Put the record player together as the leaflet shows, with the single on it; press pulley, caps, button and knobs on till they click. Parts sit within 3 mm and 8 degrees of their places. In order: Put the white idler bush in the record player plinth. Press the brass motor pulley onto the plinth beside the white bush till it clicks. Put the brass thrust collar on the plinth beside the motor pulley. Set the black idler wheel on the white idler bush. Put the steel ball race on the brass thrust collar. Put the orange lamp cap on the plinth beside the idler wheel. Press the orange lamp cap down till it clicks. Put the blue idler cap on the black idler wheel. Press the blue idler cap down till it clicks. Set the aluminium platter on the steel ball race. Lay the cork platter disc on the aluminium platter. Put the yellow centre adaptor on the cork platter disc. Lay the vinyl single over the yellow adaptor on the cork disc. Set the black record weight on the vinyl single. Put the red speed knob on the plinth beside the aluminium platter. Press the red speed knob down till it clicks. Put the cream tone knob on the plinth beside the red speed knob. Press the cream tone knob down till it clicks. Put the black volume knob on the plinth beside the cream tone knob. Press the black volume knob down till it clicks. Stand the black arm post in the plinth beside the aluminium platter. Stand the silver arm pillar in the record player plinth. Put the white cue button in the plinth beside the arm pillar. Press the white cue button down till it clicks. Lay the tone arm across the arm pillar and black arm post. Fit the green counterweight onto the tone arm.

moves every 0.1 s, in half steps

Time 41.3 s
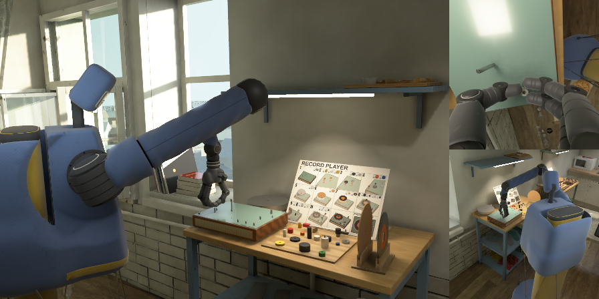C509 R484632692500600501420501440004t500485659i515508658m485515661e519508595

R504502498
R500504500
R498506500
R498506500
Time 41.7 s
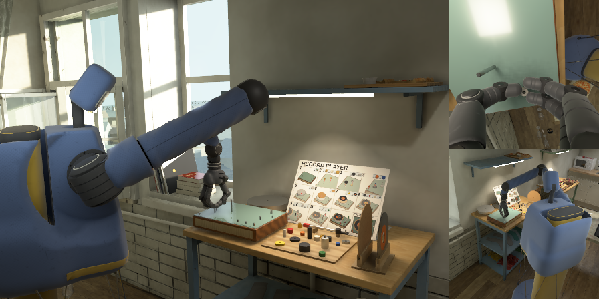C509 R485633692500600501420501440004t500485659i515508658m485515661e519509595

R496508500
R496508502
R498510502
R498510502
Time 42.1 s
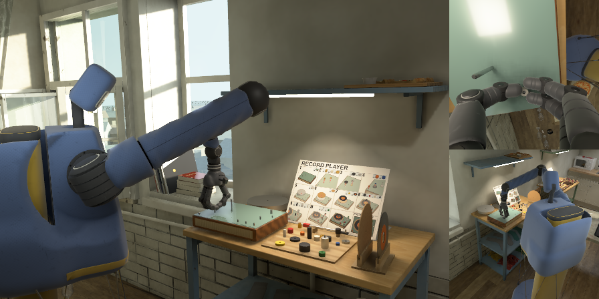C509 R485635692500600501420501440004t500485659i515508658m485515661e520510595

R498510500
R498508500
R498510502
R496510502
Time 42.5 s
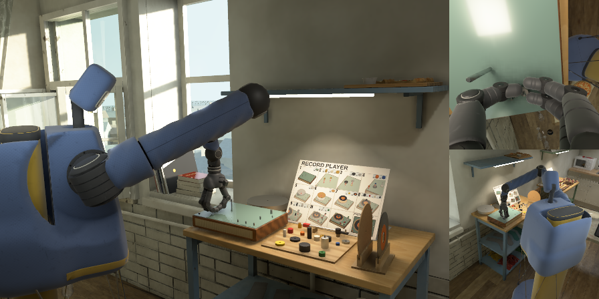C509 R485638692500600501420501440004t500485659i515508658m485515661e520512596

R496510502t500503498m500493496
R498508500
hold
hold
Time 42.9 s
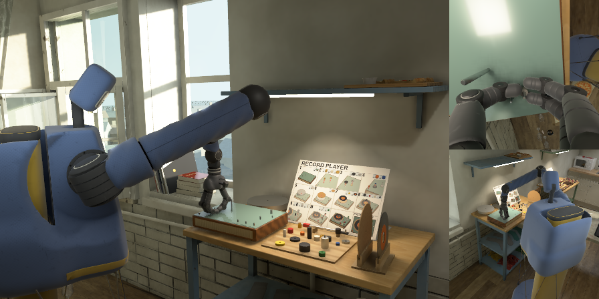C509 R485639692500600501420501440004t500485659i515508658m485515660e521513596

hold
Rt500502499m500496498
Rt500501500m500499500
Rt500499500i500501500m500501500
Rt500497500i500503500m500503500
R496500502t500495500i500505500m500504500
Rt500495500i500508501m500505500
Rt500496500i500508501m500505500
